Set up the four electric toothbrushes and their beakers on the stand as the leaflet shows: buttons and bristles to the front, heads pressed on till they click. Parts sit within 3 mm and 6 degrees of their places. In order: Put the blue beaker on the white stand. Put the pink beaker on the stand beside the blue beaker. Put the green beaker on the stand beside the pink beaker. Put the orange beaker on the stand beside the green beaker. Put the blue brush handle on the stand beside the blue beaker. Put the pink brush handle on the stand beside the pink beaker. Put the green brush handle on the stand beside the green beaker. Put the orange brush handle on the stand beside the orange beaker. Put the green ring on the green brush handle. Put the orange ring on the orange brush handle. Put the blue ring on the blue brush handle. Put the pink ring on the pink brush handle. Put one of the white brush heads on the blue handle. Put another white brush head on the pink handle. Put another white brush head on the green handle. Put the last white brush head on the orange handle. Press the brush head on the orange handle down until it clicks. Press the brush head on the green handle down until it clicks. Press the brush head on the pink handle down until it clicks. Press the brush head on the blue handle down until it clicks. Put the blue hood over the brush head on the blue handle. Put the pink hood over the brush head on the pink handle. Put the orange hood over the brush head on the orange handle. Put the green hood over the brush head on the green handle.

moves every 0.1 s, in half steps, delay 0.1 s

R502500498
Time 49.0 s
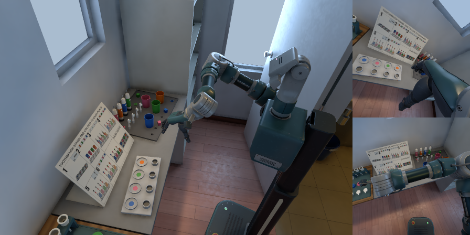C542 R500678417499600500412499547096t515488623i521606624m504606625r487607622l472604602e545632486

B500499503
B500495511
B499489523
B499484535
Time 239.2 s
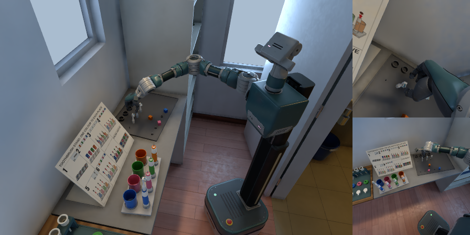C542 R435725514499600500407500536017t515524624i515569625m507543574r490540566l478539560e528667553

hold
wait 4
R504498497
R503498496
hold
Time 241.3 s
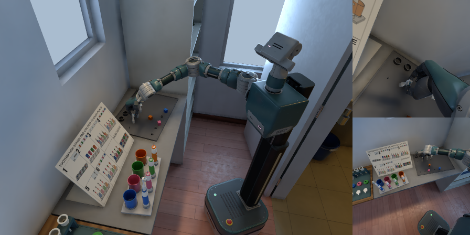C542 R435733514500600500407500536007t515530624i515562626m507543574r490540566l478539560e528670552

Ri501494500
Ri501496498
R502500500t501508498i501492497m500500498r500500498l501500498
Rt502513496i502489496m500500497r500500497
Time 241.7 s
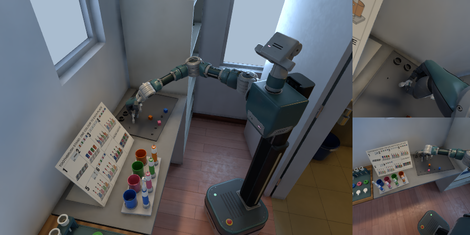C542 R435733514500600500407500536005t515531625i516558626m507543574r490540566l478539560e528670552

Ri502489496m500500497l501500497
Rt501514496i502487496m500500497r500500497
R504494497t501513496m500500497r500500497l501500498
R504478497m500500497l501500498
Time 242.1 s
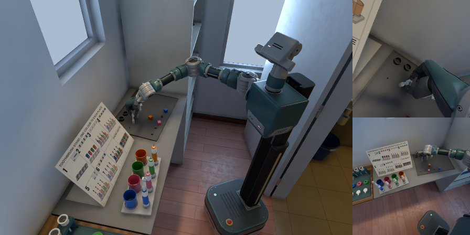C542 R435733514500600500407500536003t515532624i516558626m507544570r490540562l479539557e528670552

R503460496i502487495m500500497r500500497l500500498
R508450483
R513450464500498500500m500500497r500501497l500500498
R520456437500496500500
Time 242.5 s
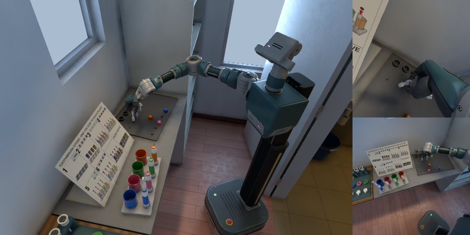C542 R436726512500600500407500536003t515532624i516558626m507544566r490540559l479539554e528669552

R525460414500496500500m500500497r500501498l500501498e478488475
R531464399502496500500e473484467
R534464393502494500500m500501499r500501499
R534466391500494500500
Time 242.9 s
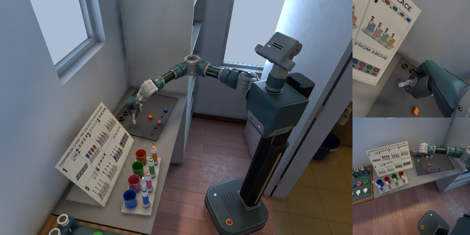C542 R441718494500600500406500533004t515532624i516558625m507544563r490541557l478540552e524666548

R534466391500494500500t502513496r500501499l500501499
R534466391500494500500
R534464391500494500500e468486442
R534464391500492500500e467482436
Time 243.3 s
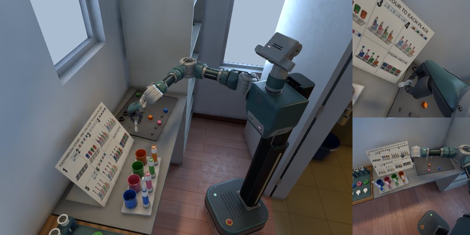C542 R447711472499600500404499529004t515532624i516558625m507545563r490542556l478541551e518665538

R534466393500492500500e471486433
R534466391500494500500e472488425
R534466391500494500500
R534466391500494500500
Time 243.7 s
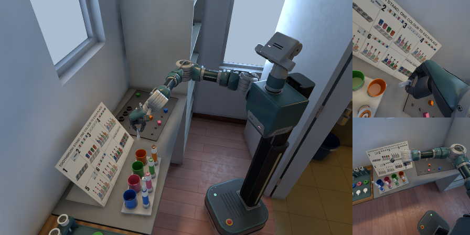C542 R454704450499600500403499525004t515532624i516558625m507545563r490542556l478541551e512661524

R534466393500492500500e483478416
R534464393500494500500
R534464391500494500500
R536466390500494500500
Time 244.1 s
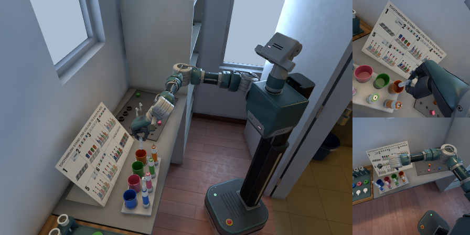C542 R461698428499600500402499520004t515532624i516558625m507545563r490542556l478541551e508657507

R534466393500494500500
R531468401500494500500e508478410
R529472411
R524480426498496502500
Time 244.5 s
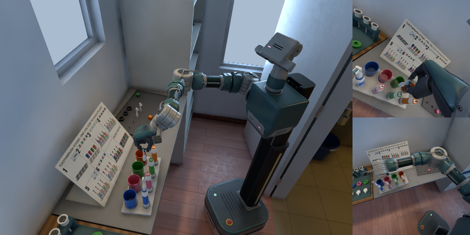C542 R467691407500600500401500516004t515532624i516558625m507545563r490542556l478541551e509653487

R520488441
R515498458
R510502470500498500500
R506506485
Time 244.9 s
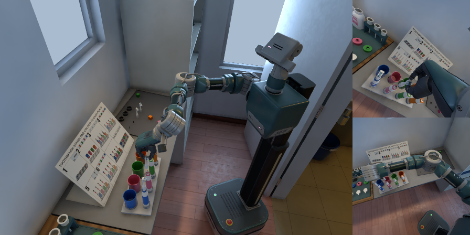C542 R470689396499600500401499515004t515532624i516558625m507545563r490542556l478541551e511652476

R505504493
hold
R504500499
R502500500
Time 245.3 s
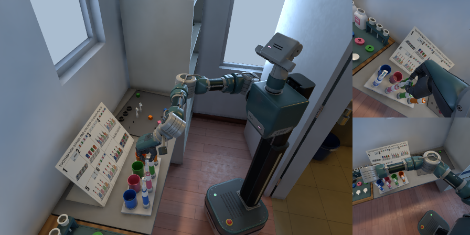C542 R471690395499600500401499514004t515532624i516558625m507545563r490542556l478541551e511652474

hold
R502500500
R504506499
R506512501502502500500
R506516501
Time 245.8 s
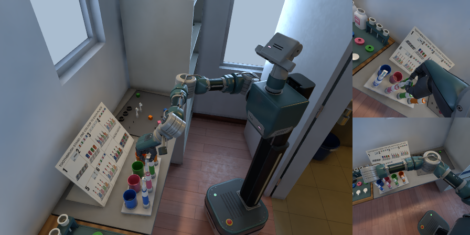C542 R471691395499600500401499514004t515532624i516558625m507545563r490542556l478541551e511653474

R504514499
hold
R502502500
hold
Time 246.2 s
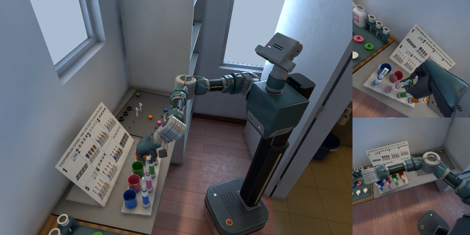C542 R471694395500600501401499515004t515532624i516558625m507545563r490542556l478541551e511654474

hold
R504508497
R504514497
R504516499
R502516500
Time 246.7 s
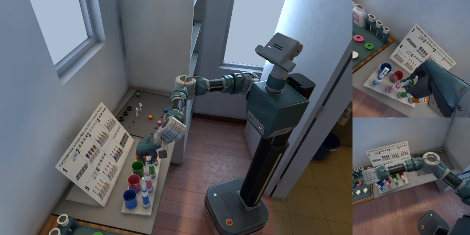C542 R471695395500600500401499515004t515532624i516558625m507545563r490542556l478541551e511655474

R502512500
Rt502510497i501491497r500501500
Rt501503499i500497499
Rt500499500i500501500r500499500
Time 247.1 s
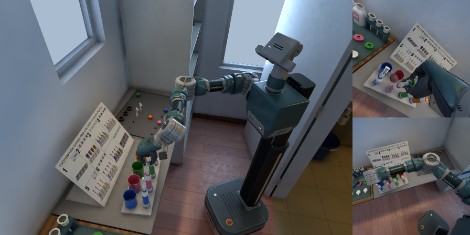C542 R471696395499600500401499515004t515532624i516558625m507545563r490543556l478541551e511656474

Rt500499500i500501500r500499500
R502504500t500499500i500502500
Rt500498500i500502500
Rt500496500i500504500
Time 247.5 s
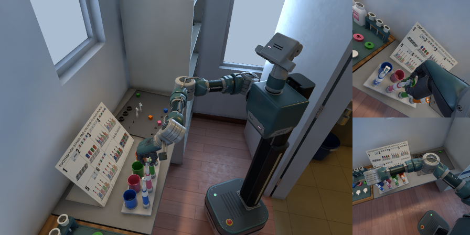C542 R471697395500600500401500515007t515530624i516560626m507545563r490542556l478541551e511656474

hold
Rt500499500i499504500m500500502r500499502l500499501
Rm500500506r500499503l500499503
R504496499t500499500i499503500m500499504r500499507l501497504
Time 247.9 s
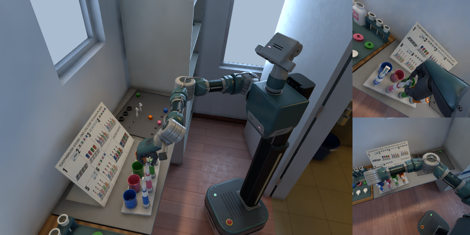C542 R471697395500600500401500515013t515527624i516565626m507545564r490541557l478541552e511656474

R504480499t500497500i500504500m500498505r500499506l501499505
R502464502i500503500m499499504e502480502
R498466518m499499504r500500502l500501503e498478516
R493482541m500500502r500500502l500500502e491490540
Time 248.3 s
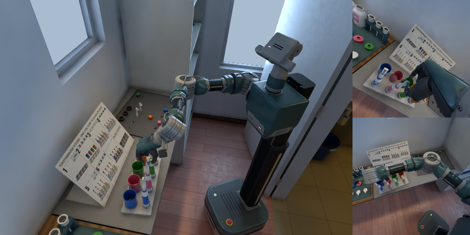C542 R471693395500600500401499515016t515525624i515569626m506543571r491540564l479539557e511654474

R487502568500502500500m500500502l500500502e486506562
R481512585500504500500r500500502e486510579
R479524600500504500500m500501502e488516592
R480524606500504500500e493520598
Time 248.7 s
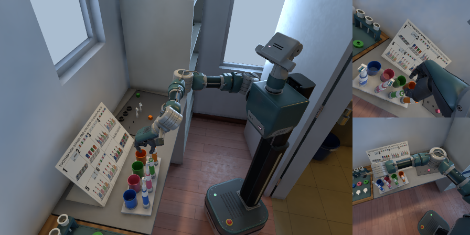C542 R467693410499600500401499517017t515524624i515569626m506543573r491540566l478539559e509654486

R478528610500506500500e499520599
R478528608e504520594
R478526608500506500500e510518591
R478526608500506500500e516518591
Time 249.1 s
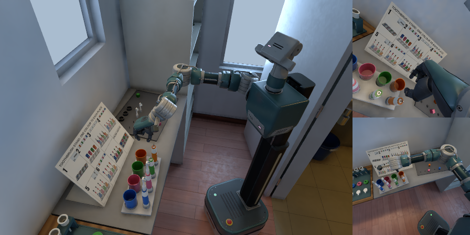C542 R462699432499600500402499520017t515524624i515569626m506543574r491540566l478539559e508657506

R478528610500506500500e522514590
R478526608500506500500
R478526608502506500500
R478526608502506500500
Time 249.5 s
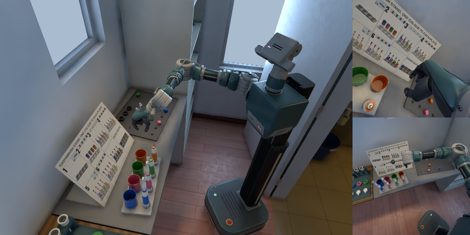C542 R457705455499600500403499524017t515524624i515569626m506543574r491540566l478539559e512660525

R478526608500506500500
R478526608500506500500e540506573
R478526610500506500500
R478524608500506500500
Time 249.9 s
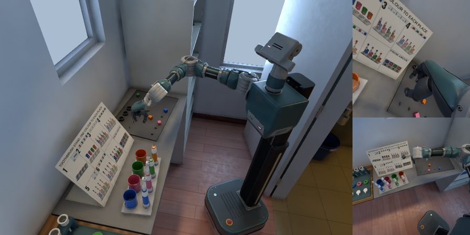C542 R451711480500600500404500529017t515524624i515569626m506543574r491540566l478539559e522663544

R478526608500506500500
R476526608
R476526608500504500500
R478526606500506500500
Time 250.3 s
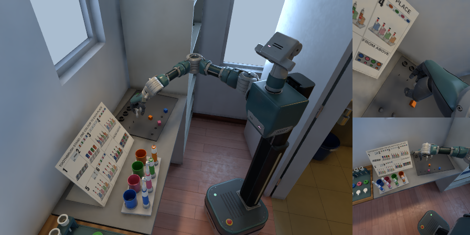C542 R445717503500600500405500532017t515524624i515569626m506543574r491540566l478539559e530666554

R481524597500506502500e531498532
R484522589500504502500
R485518573
R489520556500502500500
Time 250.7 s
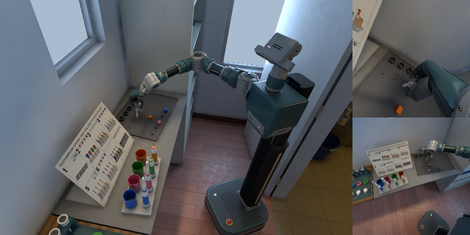C542 R441721520500600500406500534017t515524624i515569626m506543574r491540566l478539559e534665559

R493520537
R497516523
R501510510
R502506502500502502500
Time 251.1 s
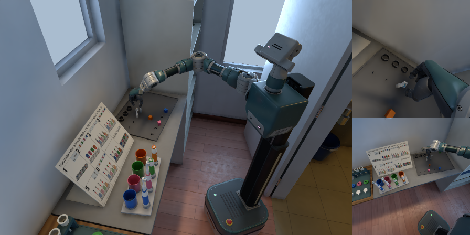C542 R439725527500600500406500535017t515524624i515569626m506543574r491540566l478539559e536667560

hold
hold
hold
R502506498
R502516498
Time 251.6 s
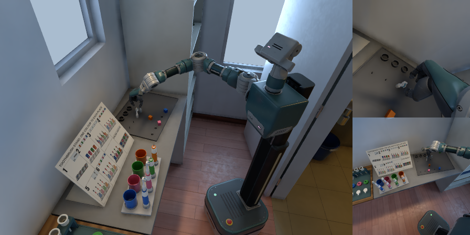C542 R439726527499600500407500536017t515524624i515569626m506543574r491540566l478539559e536667560

R502524500
R502526500t500502500i499497500
R502524500t500505500i500494500
R502520498i500494500
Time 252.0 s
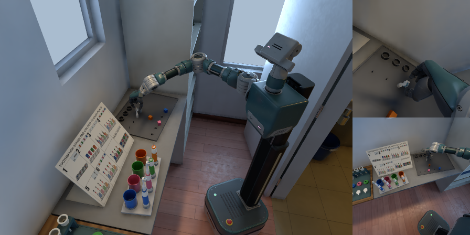C542 R439731527500600500407500536017t515525624i515569626m506543574r491540566l478539559e535668560

R504512497t500504500i500494500
Rt500504500i500494500
Rt500504500i501494500
Rt500504500i501493500
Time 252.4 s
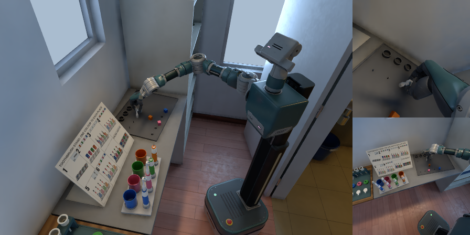C542 R439734527500600500407500535006t515531624i515560626m506544574r491540566l478539559e535669560

Rt500502500i501496499
Rt500507498i501492497m500500498r500500498l501500499
Rt501512496i502488495m500500497r500500497l501500497
Rt501514495i502488495m500500497
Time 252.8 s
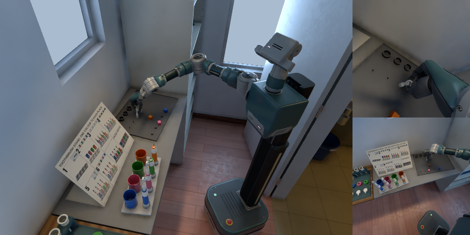C542 R439734527499600500407500536005t515531625i516558626m506544574r491540566l479539559e535669560

Rt501514496i502487496m500500497r500500497l500500497
Rm500500497r500500497
R502496500t502513496i502486495m500500497l500500498
R502480500m500500497r499500497l501501498
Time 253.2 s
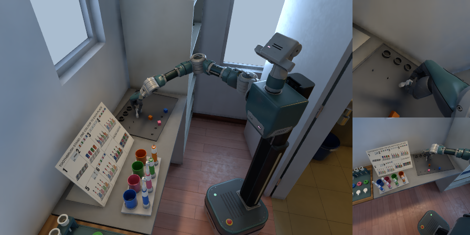C542 R439734527499600500407500536004t515532624i516558626m506544570r491540562l479540555e535669560

R503462496
R508450483m500500497r500501497l500501498
R512450468500498500500
R519454443500496500500m500500497r500501498l500500498
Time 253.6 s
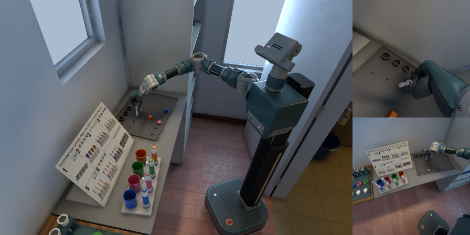C542 R439728526499600500407499536004t515532624i516557626m507544567r490540559l479541553e536668560

R526460420
R529466403502496500500e477486479
R531466397502494500500m500501499r499501499l500501499
R532464395500494500500
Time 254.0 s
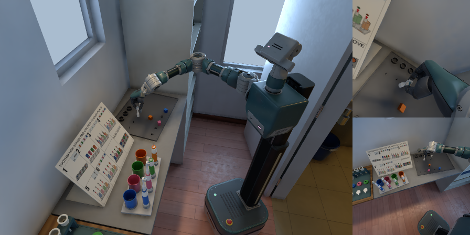C542 R444720512499600500406499533004t515532624i516557626m507544564r490541557l479541551e533666558

R534466395500494500500
R533464397500494500500r500502499
R532466395500494500500
R532464395500494500500e461486449
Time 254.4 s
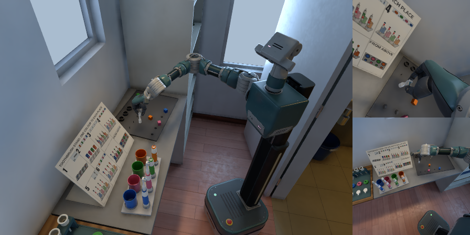C542 R450713491499600500404499529004t515532624i516557626m507545563r490542556l478542551e526664550

R532466395500492500500
R532464395500492500500
R532466395500494498500
R532466395502494498500e464482426
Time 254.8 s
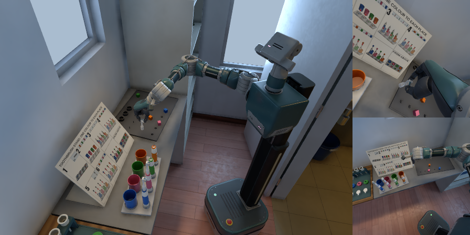C542 R456706469498600500403498525004t515532624i516557626m507545563r490543556l478542551e519662539

R532466395500494500500e468480426
R532462395500494502500e471478421
R533464397500494500500
R533466397500494500500
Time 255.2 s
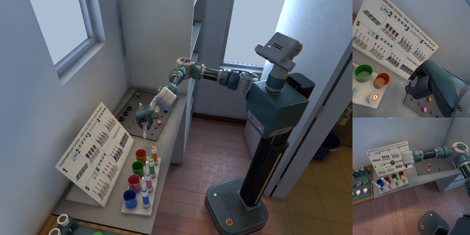C542 R463698445499600500402499520004t515532624i516557626m507545563r490543556l478542551e511657519

R531468399500494500500
R530468407500494500500
R527472418e494480428
R523480432500496502500
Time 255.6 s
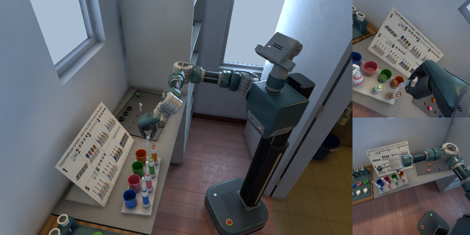C542 R469692428499600500401499517004t515532624i516557626m507545563r490543556l478542551e508655506

R519488445
R513498460
R508504473498500500500
R506506485
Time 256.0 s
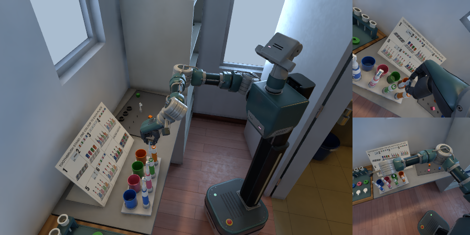C542 R472690416498600500401498515004t515532624i516557626m507545563r490543556l478542551e508652495

R505504493
hold
hold
hold
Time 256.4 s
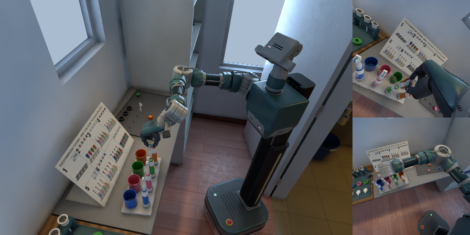C542 R473691414498600499401498515004t515532624i516557626m507545563r490543556l478542551e508653494

R504506499500498500500
R506514499
R504518499
R502514498502500502500
R502508498
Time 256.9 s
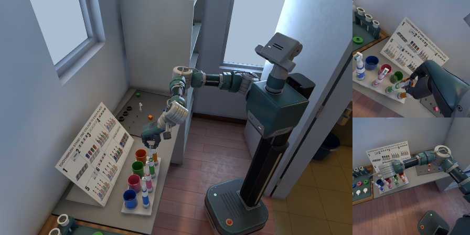C542 R473693414499600499401499514004t515532624i516557626m507545563r490543556l478542551e508654494

hold
hold
hold
R504504499
R504512499
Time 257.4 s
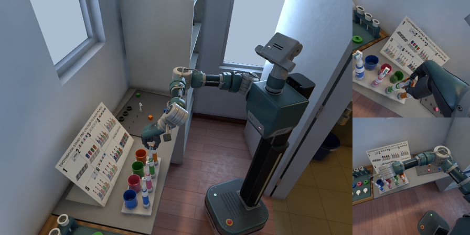C542 R473694414498600500401498514004t515532624i516557626m507545563r490543556l478542551e508655494

R502514500
R502514500t502514496i502488496
R502512498
Rt501511497i501491497
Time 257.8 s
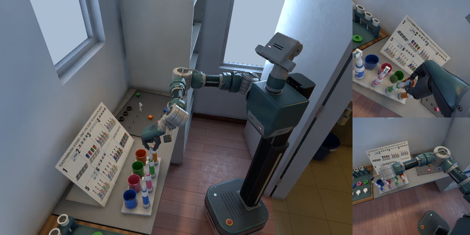C542 R473696414498600500401498514005t515531624i516557626m507545563r490543556l478542551e508656494

Rt500503499i500497499
Rt500499500i500500499
Rt500498500i500501500
Rt500498500i500501500
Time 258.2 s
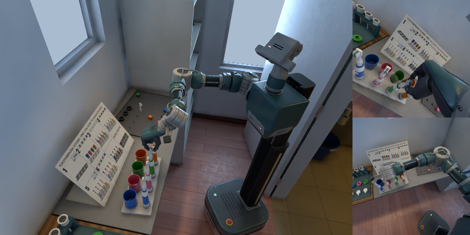C542 R473697414498600500401498514007t515530624i516558625m507545563r490543556l478542551e508656494

Rt500498500i500502500
Rt500496500i499506500m500500502r500499501l500499501
Rt500497500i499506500m500501504r500499502l501497503
Rt500499500m500499506r500498506l500499504
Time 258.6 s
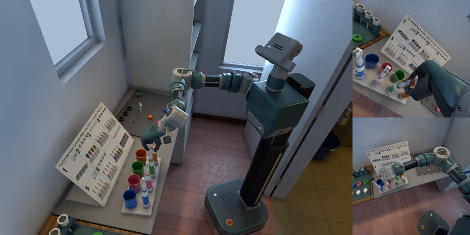C542 R473697414498600500401498514012t515527624i515563626m507545564r490543556l478541551e508657494

Rt500502500m500499503r500499504l500499503
R504496499t500499500i500503500m500498505r500499507l501500505
R504480499t500498500i500504500m499499505r500499505l501499504
R502466502m499500505r500499503l501500504
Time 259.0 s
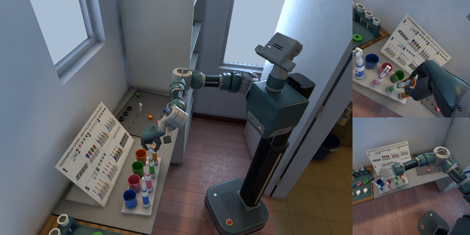C542 R473697414498600500401498514014t515526624i515567626m507543571r490541563l479539557e508657494

R498468516r500500502l500500502e502478514
R493482539500502500500r500500501
R488498564
R485510581500504498500
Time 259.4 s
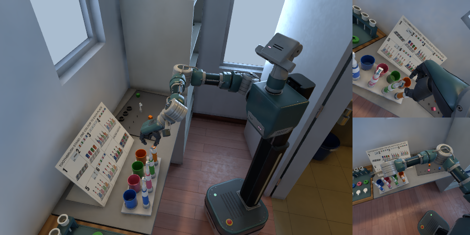C542 R472692419498600500401498515017t515525624i515570626m506544574r490540566l479539559e508653497

R482522593500504498500
R481526599500506500500
R480528604500506500500e521516594
R480526606500506500500e524512592
